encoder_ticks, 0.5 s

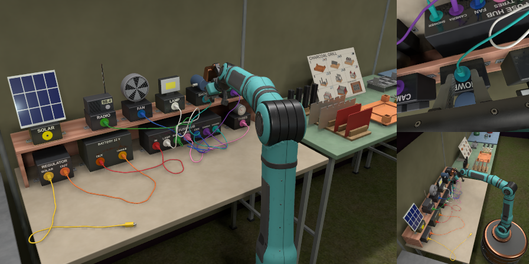R joints 7 3 95 24 39 -33, 847 -43 220, 71 16 -68, -23 97 0, 28. Base. Camera -638 446 819, 86 -25 -45, -28 -96 -1
2130,2086,3129,2319,2489,1669,28,0,0,2048

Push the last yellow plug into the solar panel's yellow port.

2004,1980,3236,1945,2475,2189,34,0,0,2048
